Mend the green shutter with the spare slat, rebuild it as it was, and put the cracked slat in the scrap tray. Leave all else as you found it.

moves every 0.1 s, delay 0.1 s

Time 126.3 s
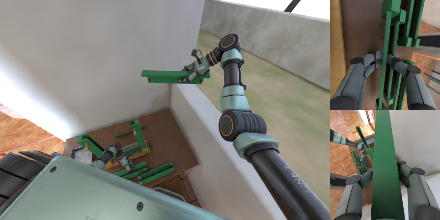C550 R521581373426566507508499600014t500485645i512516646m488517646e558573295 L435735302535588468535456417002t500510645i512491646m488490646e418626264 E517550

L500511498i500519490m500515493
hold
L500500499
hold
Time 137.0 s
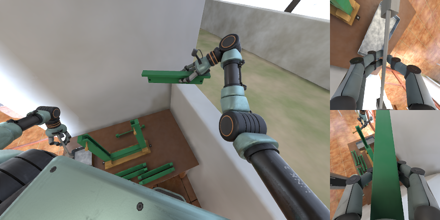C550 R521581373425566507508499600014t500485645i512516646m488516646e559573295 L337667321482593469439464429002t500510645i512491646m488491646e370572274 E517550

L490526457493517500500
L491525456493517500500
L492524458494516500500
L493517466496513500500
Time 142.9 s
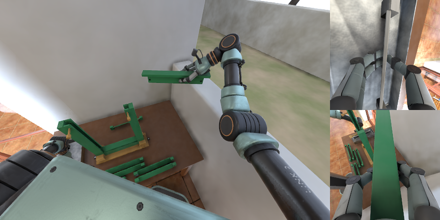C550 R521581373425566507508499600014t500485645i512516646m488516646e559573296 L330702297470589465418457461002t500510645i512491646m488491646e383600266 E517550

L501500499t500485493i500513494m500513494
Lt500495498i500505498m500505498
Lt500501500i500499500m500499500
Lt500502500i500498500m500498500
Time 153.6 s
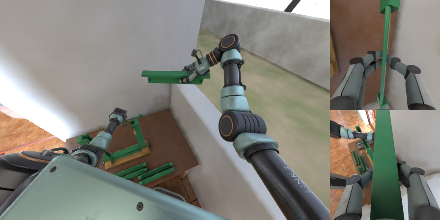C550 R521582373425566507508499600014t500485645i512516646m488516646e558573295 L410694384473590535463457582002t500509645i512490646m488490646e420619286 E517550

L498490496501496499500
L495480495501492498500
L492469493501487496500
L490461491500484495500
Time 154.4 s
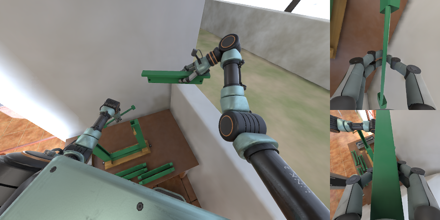C550 R521581373425566507508499600014t500485645i512516646m488516646e558573295 L403672379472592527434461564002t500509645i512490646m488490646e409615284 E517550

L489454488500481495500
L489453488500480495500
R501498497 L490454488501480495500
L491455487501480496500
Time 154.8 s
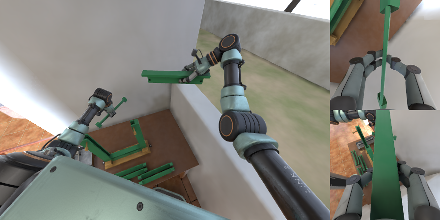C550 R521581373425566507508499600014t500485645i512516646m488516646e559573295 L399654374472594520416466542002t500509645i512490646m488490646e397607285 E517550

L491457487500480496500
L492458487500480496500
L493460487500480496500t500481490
L494463487501481496500
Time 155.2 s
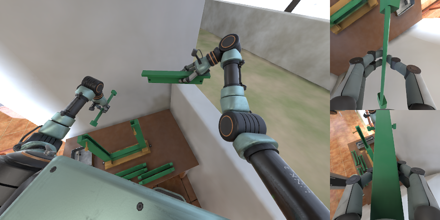C550 R521581373425566507508499600014t500485645i512516646m488516646e559573295 L395637370473595513406471516002t500509645i512490646m488490646e388596287 E517550

L494465487501481496500
L495469486500481496500
L497474485500480496500
L499477485500480497500
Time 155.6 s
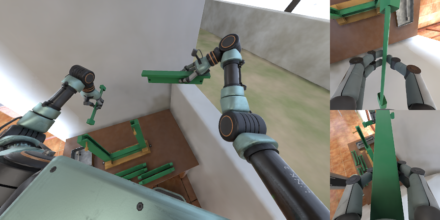C550 R521581373425566507508499600014t500485645i512516646m488516646e559573295 L393624365476597506403477490002t500509645i512490646m488490646e380584287 E517550

L500480484499480497500
L501483484499480497500
L503488484499480497500
L505491483498480497500
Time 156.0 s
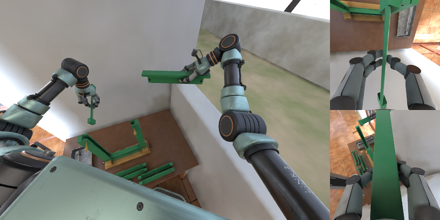C550 R521581373425566507508499600014t500485645i512516646m488516646e559573295 L393616359479598499409480462002t500509645i512490646m488490646e376576287 E517550

L506493482498480497500
L507495482498481498500
L508496483498481498500
L509498484497480498500
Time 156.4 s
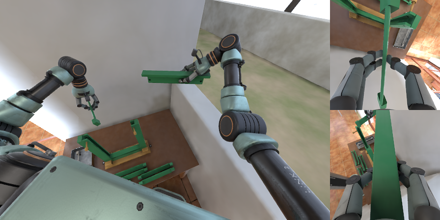C550 R521581373425566507508499600014t500485645i512516646m488516646e559573295 L396615353484598491423482439002t500509645i512490646m488490646e374570286 E517550

L510499484497480498500
L512500484497480498500
L512500484497481498500
L512501485496481498500
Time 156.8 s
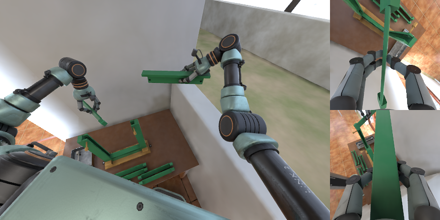C550 R521581373425566507508499600014t500485645i512516646m488516646e559573295 L400615347491598483443481420002t500509645i512490646m488490646e373568285 E517550

L512502485496480499500
L514503486496480498500
L514503488496481499500
L514503488496481499500
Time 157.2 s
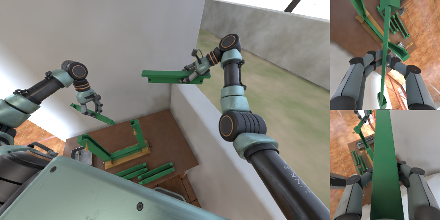C550 R521581373425566507508499600014t500485645i512516646m488516646e559573295 L406616342499597476466477409002t500509645i512490646m488490646e373568284 E517550

L515504489496481499500
L515504489495481499500
L517505490495480498500
L516505491495481499500i500518491m500518491
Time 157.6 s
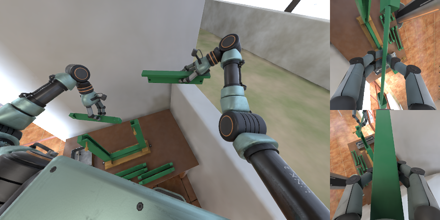C550 R521581373425566507508499600014t500485645i512516646m488516646e559573295 L412619339508595470492470405002t500509645i512490646m488490646e374571284 E517550

L516506492494481499500
L516506493494481499500
Ri500484494m500484493 L516506494494482499500
L516505495494483499500
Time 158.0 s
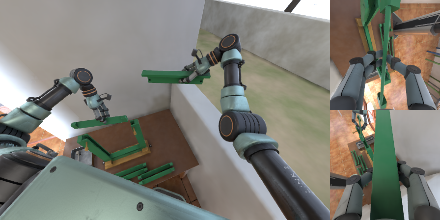C550 R521581373425566507508499600014t500485645i512516646m488516646e559573295 L419622337518592466518463409002t500509645i512491646m488490646e375577284 E517550

L513504496496486500500
L509502496497490500500
L505500496
L502499497
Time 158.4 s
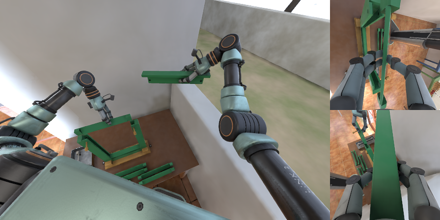C550 R521581373425566507508499600014t500485645i512516646m488516646e559573295 L424624336525590464533457416002t500509645i512491646m488490646e377581284 E517550

hold
hold
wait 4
L501508497501500501500
L501517497501499502500
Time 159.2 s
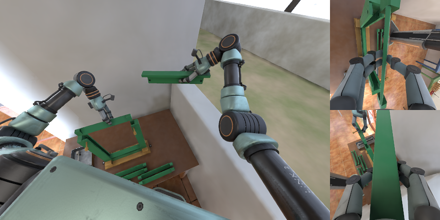C550 R521581373425566507508499600014t500485645i512516646m488516646e559573295 L424624336525590464533457416002t500509645i512491646m488490646e377581284 E517550

L501520497
L500517498
L500516498501500501500
L501517498
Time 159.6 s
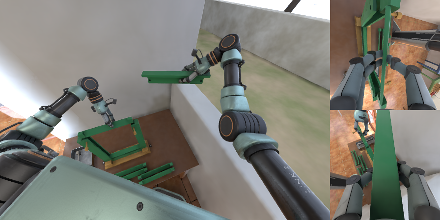C550 R521581373425566507508499600014t500485645i512516646m488516646e559573295 L424631336524590465535458416002t500509645i512491646m488490646e379586283 E517550

L501521498
L501529498
L500539498
L500546498
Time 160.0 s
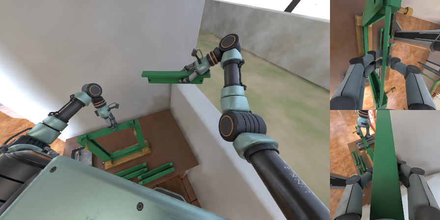C550 R521581373425566507508499600014t500485645i512516646m488516646e559573295 L424641336524591465535459416002t500509645i512491646m488490646e383593281 E517550

L501548498
L501550498
L501548499
L501548499
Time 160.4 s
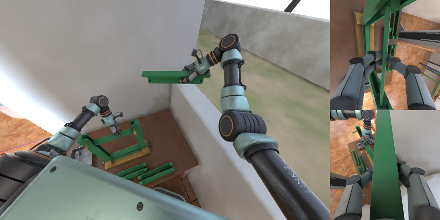C550 R521581373426566507508499600014t500485645i512516646m488516646e559573295 L424662336524590465535458416002t500510645i512491646m488490646e392606278 E517550

L501548499
L500550498
L500548499
L501548499
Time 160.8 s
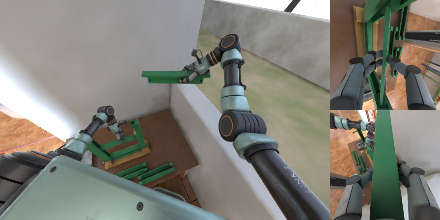C550 R521581373426566507508499600014t500485645i512516646m488516646e558573295 L424683336524590465535458416002t500510645i512491646m488490646e402614278 E517550

L501549499
L500547499
L500539499
L501528499
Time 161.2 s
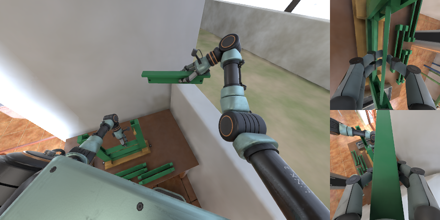C550 R521581373426566507508499600014t500485645i512516646m488516646e558573295 L424704336524590465535458416002t500510645i512491646m488490646e414618284 E517550

L500519498
L501512498
L500505498
hold
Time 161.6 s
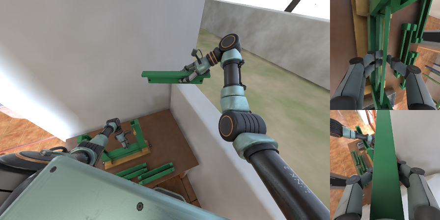C550 R521581373425566507508499600014t500485645i512516646m488516646e558573295 L424714336524591465535458416002t500510645i512491646m488490646e419617289 E517550

hold
hold
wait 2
L501497499
hold
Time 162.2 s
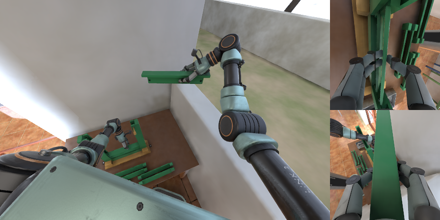C550 R521581373425566507508499600014t500485645i512516646m488516646e558573295 L424715336524591465535459416002t500510645i512491646m488490646e420617290 E517550

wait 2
Ri500483493m500485494 L500499498t500490496i500509496m500509496
L500500499t500501500i500501500m500501500
L501499499t500501500i500499500m500499500
Lt500502500i500497500m500497500
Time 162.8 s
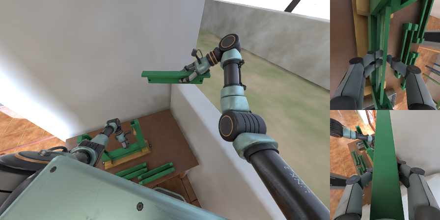C550 R521581373425566507508499600014t500485645i512516646m488516646e558573295 L424715336524591465535459416004t500511645i512490646m488490646e420617290 E517550

Lt500503500i500496500m500496500
L500497499t500508500i500492500m500492500
L499490503t500508500
L497481506
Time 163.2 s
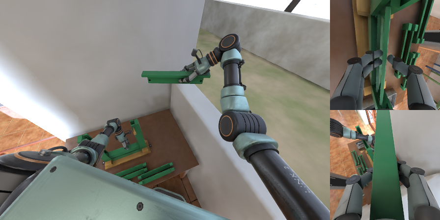C550 R521581373425566507508499600014t500485645i512516646m488516646e558573295 L424714336524591465535459416012t500515645i512486646m488485646e420617290 E517550

L499470503i500497500
L502465495499500499500
L510474475499500498500
L517489457499500497500
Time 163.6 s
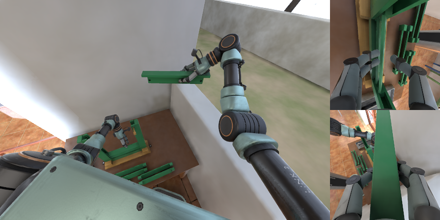C550 R521581373425566507508499600014t500485645i512516646m488516646e558573295 L424704337524591465535458416023t500521645i512480647m488481647e414618285 E517550

L520506448499500496500
L519518450500499496500
L515530457501499496500
L511540463501498496500
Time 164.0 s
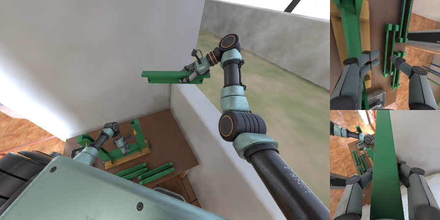C550 R521581373425566507508499600014t500485645i512516646m488516646e559573296 L431705320528589465533457416023t500521645i512480647m488480647e408621267 E517550

L504546474501498497500
L500547483502497498500
L498539490502498498500
L498527494
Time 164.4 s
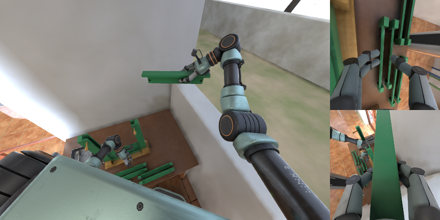C550 R521581373425566507508499600014t500485645i512516646m488516646e558573296 L433723308533588467534456417023t500521645i512480647m488480647e414624263 E517550

L499512497501499500500
L500503498
hold
hold
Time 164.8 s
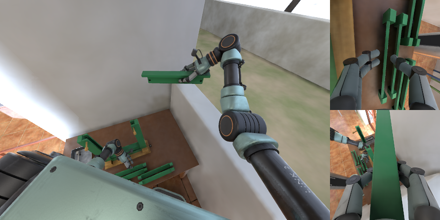C550 R521581373425566507508499600014t500485645i512516646m488516646e558573295 L433731306535588468534457417023t500521645i512480647m488480647e417625267 E517550

hold
hold
L500499500
L500500501
hold
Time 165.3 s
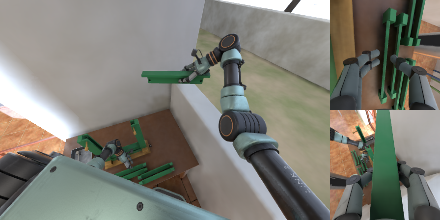C550 R521581373425566507508499600014t500485645i512516646m488516646e558573295 L433731307534588468534457417023t500521645i512480647m488480647e417625267 E517550

hold
hold
L502504495
L503511492500501500500
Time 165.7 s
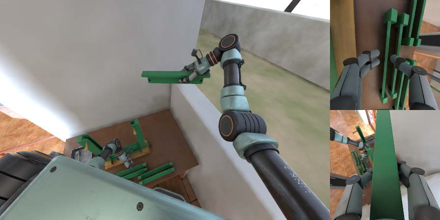C550 R521581373425566507508499600014t500485645i512516646m488516646e558573295 L433731307534588468535457417023t500521645i512480647m488480647e417625268 E517550

L504515490
L504514491
L503512491
L502509493
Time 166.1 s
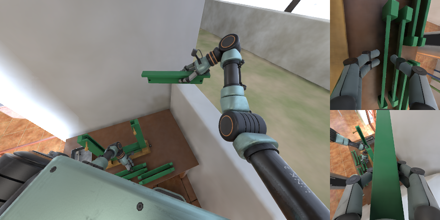C550 R521581373425566507508499600014t500485645i512516646m488516646e558573295 L434738303534588468534457416023t500521645i512480647m488480647e421625270 E517550

L501505495
hold
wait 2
Lt500495500i500505500m500505500
hold
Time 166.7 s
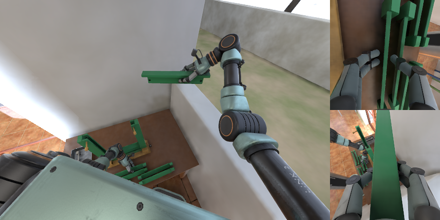C550 R521581373425566507508499600014t500485645i512516646m488516646e558573296 L434740302534588468534457416023t500521645i512480647m488480647e423625272 E517550

Lt500495500i500505500m500505500
Lt500495500i500505500m500505500
Lt500495500i500505500m500505500
Lt500495500i500505500m500505500
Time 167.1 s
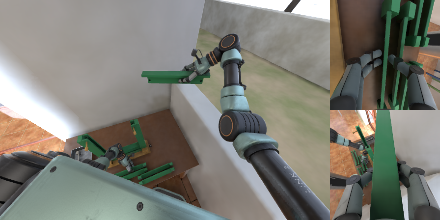C550 R521581373425566507508499600014t500485645i512516646m488516646e558573295 L434740302534588468534457416012t500515645i512485647m488486647e423625272 E517550

Lt500500499i500505500m500505500
Lt500501500i500505500m500505500
Lt500495498i500503498m500503498
Lt500485494i500507496m500508496
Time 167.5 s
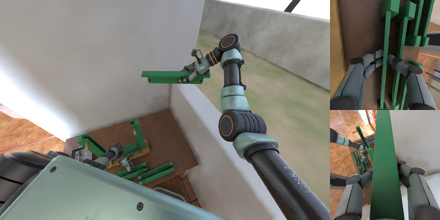C550 R521581373425566507508499600014t500485645i512516646m488516646e558573296 L434740302534588468534457416006t500514645i512490647m488490647e423625272 E517550

Lt500478489i500512493m500513493
Lt500478488i500515492m500516492
L501493499t500480489i500516492
L501484499i500516493
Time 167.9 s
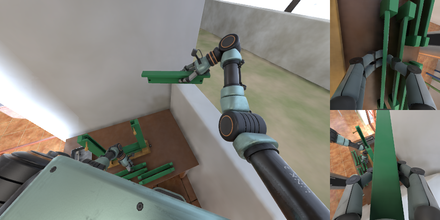C550 R521581373425566507508499600014t500485645i512516646m488516646e558573295 L434740302534588468534457416002t500510644i512490646m488491646e423625272 E517550

L500472499t500480490
L501462499
L502454499499500499500
L503447500498500499500
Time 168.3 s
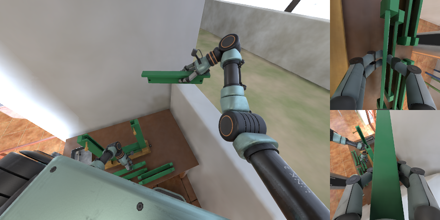C550 R521581373425566507508499600014t500485645i512516646m488516646e558573295 L434730302534589468534457416002t500510644i512491646m488491646e416625261 E517550

L504444501497500499500
L504442501497501499500
Ri500482492m500485495 L504442500
L504442500498500499500
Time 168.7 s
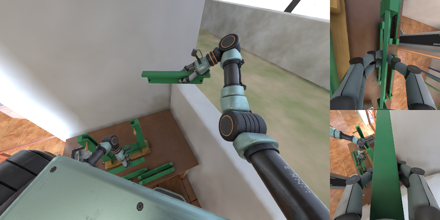C550 R521581373425566507508499600014t500485645i512516646m488516646e559573296 L436708303534587465533454418002t500510645i512491646m488491646e404620253 E517550

L503441501497500499500
L503442502497500499500
L504442503497501500500
L505442503497501500500
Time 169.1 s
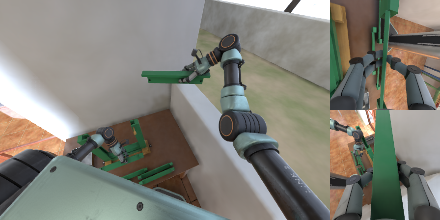C550 R521581373425566507508499600014t500485645i512516646m488516646e559573296 L437684304535586463533452419002t500510645i512491646m488491646e390609254 E517550

L506443505497501500500
L507443506497501500500
L508442507
L508444509498500501500
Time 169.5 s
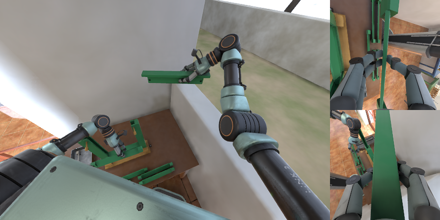C550 R521581373425566507508499600014t500485645i512516646m488516646e559573296 L439660306534585459532449420002t500510645i512491646m488491646e378595263 E517550

L505444513
L501447519500501500500
L494453525502500500500
L484462533504499500500
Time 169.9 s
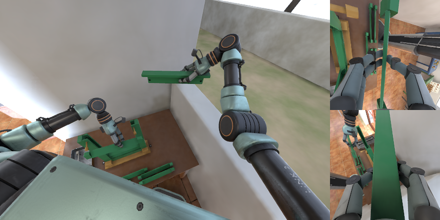C550 R521581373425566507508499600014t500485645i512516646m488516646e559573295 L441637312532585457532448421002t500510645i512491646m488491646e372578275 E517550

L475473537505499500500
L470482538506498499500
L470489535506498499500
L477493525505498499500
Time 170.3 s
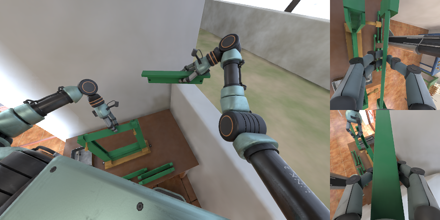C550 R521581373425566507508499600014t500485645i512516646m488516646e558573295 L432625328533587464533453418002t500510645i512491646m488491646e371568281 E517550

L485496515t500481490m500517492
L493497505
L499498499501500501500
hold
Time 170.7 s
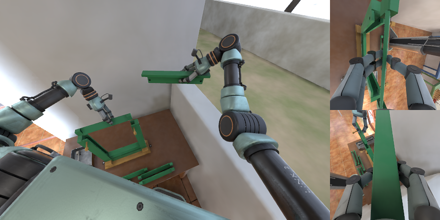C550 R521581373425566507508499600014t500485645i512516646m488516646e559573295 L425624337535588468534456417002t500510645i512491646m488491646e373571282 E517550

hold
L500508496
L500517495501501501500
L501521495
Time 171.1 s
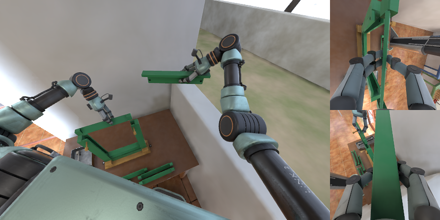C550 R521581373425566507508499600014t500485645i512516646m488516646e559573295 L425625337534589469534457416002t500510645i512491646m488491646e372571282 E517550

L501518496500500501500
L500516497500500501500
L500516498
L501522498
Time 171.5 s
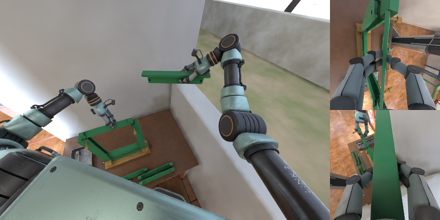C550 R521581373425566507508499600014t500485645i512516646m488516646e559573295 L425634336533589468534458416002t500510645i512491646m488491646e375580280 E517550

L501529498
L500538498
L500545498
L501549498
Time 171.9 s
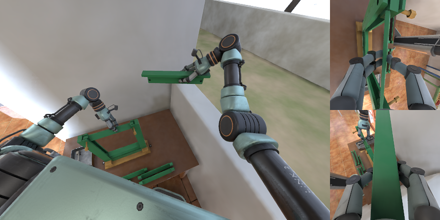C550 R521581373425566507508499600014t500485645i512516646m488516646e559573295 L425646336533589468534458416002t500510645i512491646m488491646e380591279 E517550

L501549498
L501549498
L500548498
L500550498
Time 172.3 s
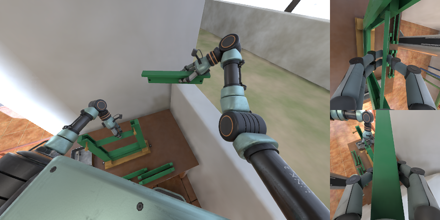C550 R521581373426566507508499600014t500485645i512516646m488516646e559573295 L425667336533589468534457416002t500510645i512491646m488491646e391606276 E517550

L501549499
L501548499
L501548499
L500539499
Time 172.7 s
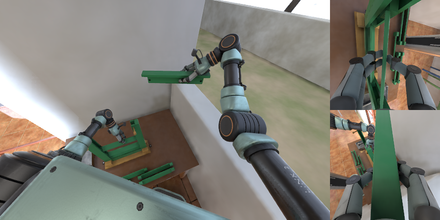C550 R521581373426566507508499600014t500485645i512516646m488516646e559573295 L425689336533589468534457416002t500510645i512490646m488491646e403614278 E517550

L500528499
L500519499
L500512499
L500505499
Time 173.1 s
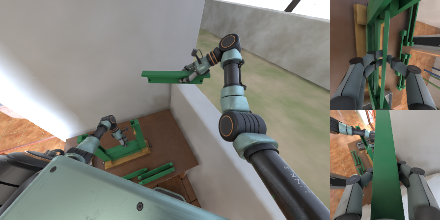C550 R521581373425566507508499600014t500485645i512516646m488516646e558573295 L425703336533589468534457416002t500510645i512490646m488491646e410617282 E517550

hold
hold
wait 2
L501498498m500518491
hold
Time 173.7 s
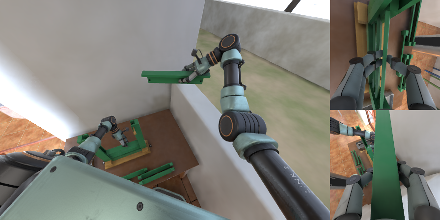C550 R521581373425566507508499600014t500485645i512516646m488516646e558573295 L425705336533589469534458416002t500510645i512490646m488491646e411617282 E517550

hold
L500498498
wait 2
L501500498t500490496i500508497m500509496
Lt500501500i500501500m500501500
Lt500502500i500499500m500499500
